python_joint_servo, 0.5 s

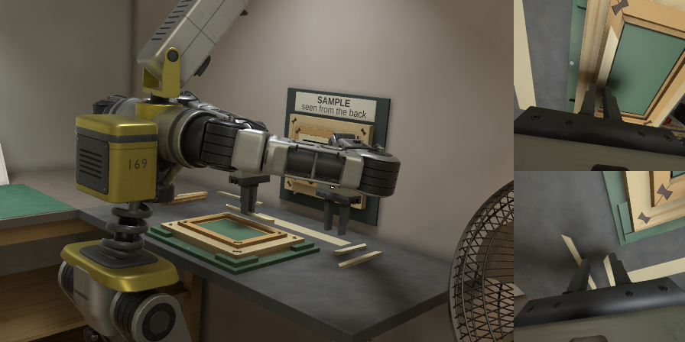R joints 80 53 -81 108 84 -93 -120, 426 -224 939, 0 0 -100, 9 100 0, 37. L joints 94 21 -98 111 -89 83 0, 359 24 940, 1 0 -100, -100 0 -1, 14. Torso joints 414. Base. Camera -720 -1091 1339, 69 70 -19, 72 -69 7
right.servo_j([1.394, 0.923, -1.415, 1.887, 1.473, -1.615, -2.101])
right.gripper.move(0.037)
left.servo_j([1.638, 0.365, -1.705, 1.932, -1.557, 1.448, -0.004])
left.gripper.move(0.014)
torso.move(0.414)
base.move(0.000, 0.000, 0.000)

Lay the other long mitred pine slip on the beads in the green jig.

right.servo_j([1.387, 0.964, -1.405, 1.690, 1.465, -1.596, -2.462])
left.servo_j([1.629, 0.295, -1.700, 1.934, -1.559, 1.445, 0.076])
left.gripper.move(0.000)
